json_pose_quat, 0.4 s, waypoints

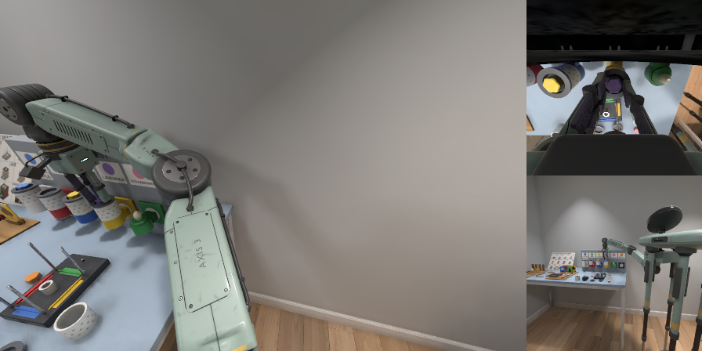R 768 292 200, 9 -5 -100, -51 -86 0, 26. Base. Camera 242 -28 500, 82 -27 -51, -31 -95 0
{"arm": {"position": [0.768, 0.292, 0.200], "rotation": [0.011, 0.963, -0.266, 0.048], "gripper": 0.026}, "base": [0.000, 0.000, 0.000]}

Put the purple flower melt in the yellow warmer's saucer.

{"arm": {"position": [0.768, 0.292, 0.201], "rotation": [0.011, 0.963, -0.266, 0.044], "gripper": 0.044}}
